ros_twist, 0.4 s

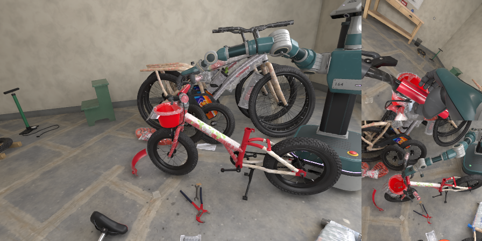R 592 -684 654, 16 -23 -96, 40 -87 27, 42, tips 15 18 124, 21 75 125, 4 75 125, -13 76 122, -27 78 109. Camera 1400 -2 918, -68 -62 -40, -64 76 -9

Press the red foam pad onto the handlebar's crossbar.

twist: {linear: {x: 0.005, y: 0.005, z: 0.004}, angular: {x: -0.17, y: -0.01, z: -0.05}}
gripper: {position: 0.042}
thumb: {thumb_x: 0.000, thumb_y: 0.000, thumb_z: 0.000}
index: {index_x: 0.000, index_y: 0.000, index_z: 0.000}
middle: {middle_x: 0.000, middle_y: 0.000, middle_z: 0.000}
ring: {ring_x: 0.000, ring_y: 0.000, ring_z: 0.000}
little: {little_x: 0.000, little_y: 0.000, little_z: 0.000}
